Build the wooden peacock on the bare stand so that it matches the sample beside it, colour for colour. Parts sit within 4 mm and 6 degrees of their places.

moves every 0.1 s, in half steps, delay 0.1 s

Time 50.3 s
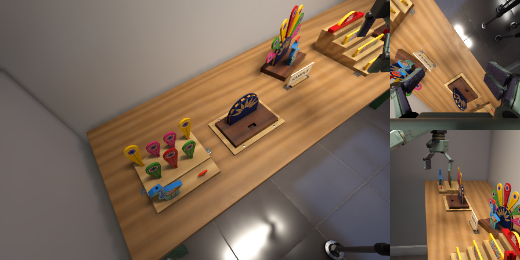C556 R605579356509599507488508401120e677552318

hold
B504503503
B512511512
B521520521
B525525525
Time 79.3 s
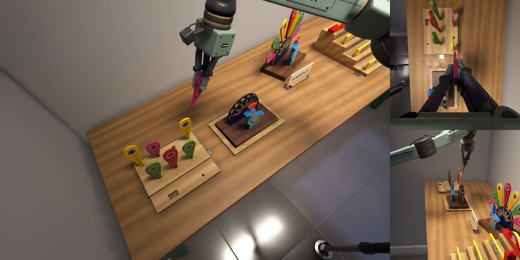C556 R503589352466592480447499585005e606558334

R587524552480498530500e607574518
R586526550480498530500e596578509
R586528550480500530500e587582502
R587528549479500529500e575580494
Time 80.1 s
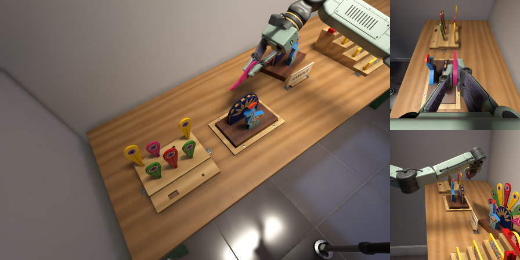C556 R542601373431558457447499585005e641592334

R589542537490498515500e528546485
R585550532494500508500e524536486
R573558522497500503500e526528485
R559562513
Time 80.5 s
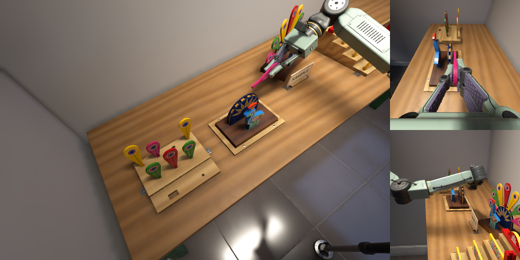C556 R561612380426549454447500585005e648601330

R536550504
R520538498
R510526498
R504516498
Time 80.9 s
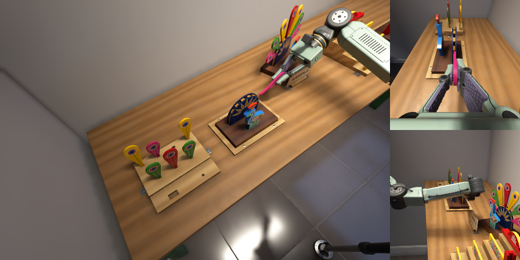C556 R567621380426550454447500585005e650606328

hold
hold
hold
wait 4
R495500496
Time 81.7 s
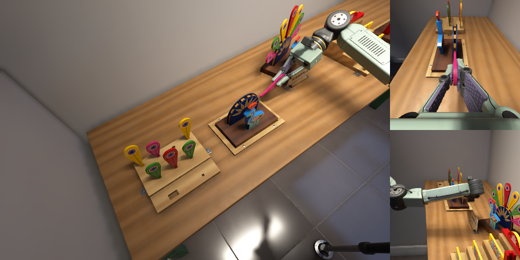C556 R567621380426550454447500585005e650606328

R491500492
R488500493
R488502493498500499500
R485506490
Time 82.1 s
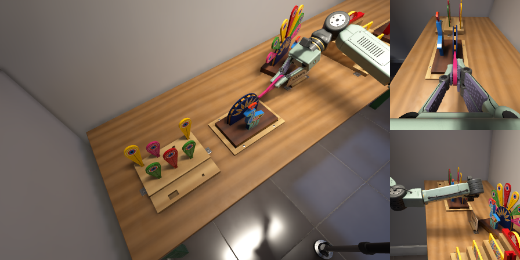C556 R565622379427550454447500585005e650607328

R483508489
R482506487
R482508487
R483506489
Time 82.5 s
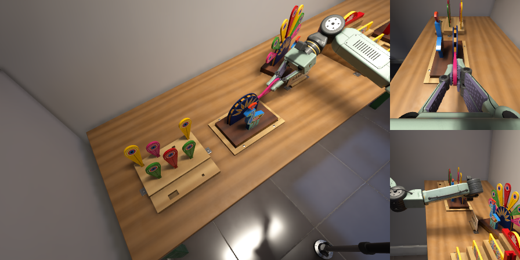C556 R561623376427550454447500585005e650609327

R486504491e503502497
R493502496e503494500
hold
hold
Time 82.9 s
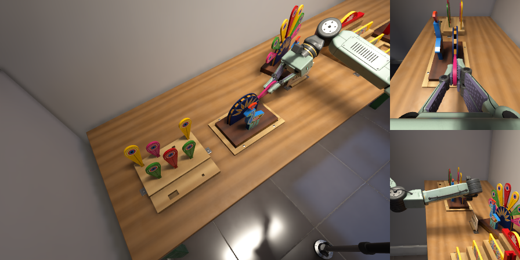C556 R559624375427550454447500585005e650608327

R500500500500500500510
hold
hold
hold
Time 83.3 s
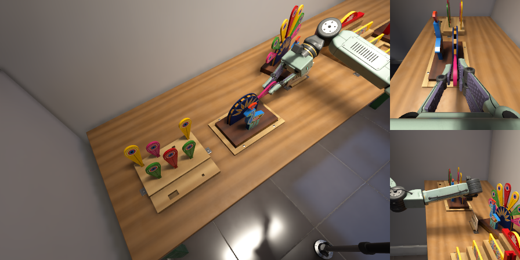C556 R559624375427550454447500585016e650608327

R502500501500500500506
R508496506
R517488511
R532478518
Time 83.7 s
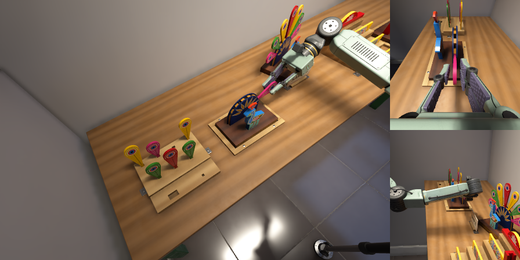C556 R560623376427550454447500585022e650607327

R542472524500500500512
R535466524
R522462518
R499462502
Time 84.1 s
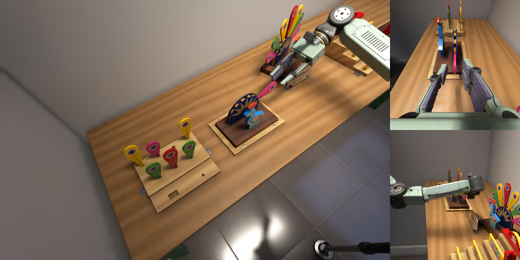C556 R568615381427550454447500585034e650603329

R475460487
R447462469e500482503
R428464456
R418468448
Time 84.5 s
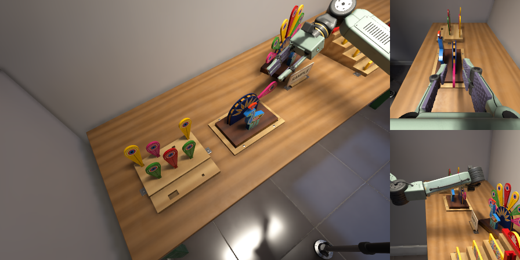C556 R557607375427550454447500585034e649599330

R415474443
R413478438503500497500e485490508
R416482438506500492500e484478510
R413484436509500486500e474462515
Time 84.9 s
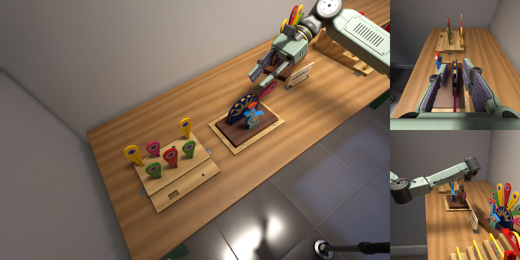C556 R539602362429554455447500585034e646597331

R414488434511500481500e468446517
R417490434515500476500
R419492435518502476500
R417494434518500476500
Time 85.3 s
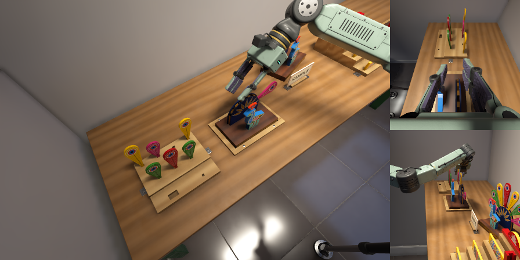C556 R520599347439570462447500585034e636583336

R418496432516500474500e423422511
R418496432516500474500e412420505
R420496434516500474500e403424498
R419500435516500474500e394430490
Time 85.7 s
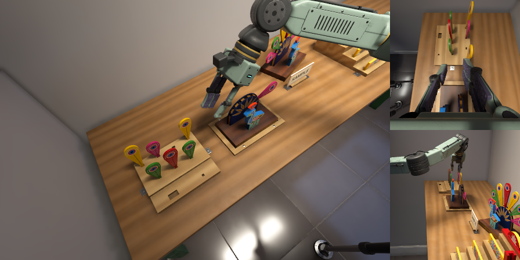C556 R502599332455585471446501584034e616567337

R417500434516500474500e384434480
R417502434518500476500
R417506434518500476500
R416512435515500479500
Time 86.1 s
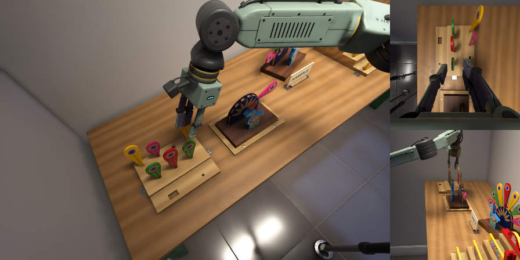C556 R483599318473595482446501584034e589555331

R415518440513500482500e380484450
R421532448509500489500e401500457
R430546455504500495500e423518467
R446564468e446530481
